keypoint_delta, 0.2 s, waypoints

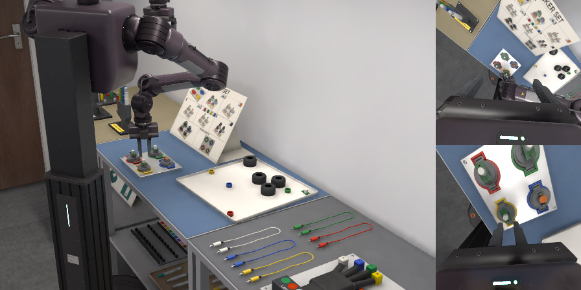R -286 887 2045, 0 100 0, 98 0 18, 22. L -227 470 2216, 0 100 -1, 92 0 -38, 110. Base. Camera 971, 0 38 92, 100 0 0

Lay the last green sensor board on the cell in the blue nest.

R505500495499499501499500501 L508499493498501501498499501 B488469521
